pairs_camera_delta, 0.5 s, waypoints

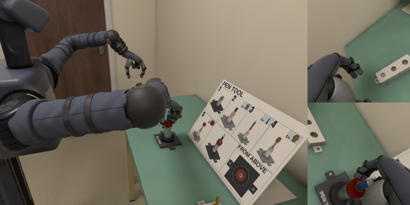R 63 87 915, 0 91 42, 67 -31 68, 42, tips 15 18 124, 24 75 126, 6 75 125, -10 40 66, -21 40 59. L -97 -143 1112, -1 90 43, -95 12 -28, 50, tips 15 -14 124, 24 -79 126, 6 -79 125, -10 -40 66, -21 -39 59. Base. Camera 564, 1 -90 -43

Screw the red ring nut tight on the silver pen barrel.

R: position x=+1 y=+0 z=+0 rotation rx=+0.5 ry=-27.7 rz=-12.8 thumb thumb_x=+0 thumb_y=+0 thumb_z=+0 index index_x=+0 index_y=+0 index_z=+0 middle middle_x=+0 middle_y=+0 middle_z=+0 ring ring_x=+0 ring_y=+0 ring_z=+0 little little_x=+0 little_y=-1 little_z=+1 | L: position x=+0 y=+0 z=+0 thumb thumb_x=+0 thumb_y=+0 thumb_z=-1 index index_x=+0 index_y=+0 index_z=+0 middle middle_x=+0 middle_y=+0 middle_z=+1 ring ring_x=+0 ring_y=+0 ring_z=-1 little little_x=+0 little_y=+0 little_z=+0 | base forward=+0 left=+0 turn_left=+0.0
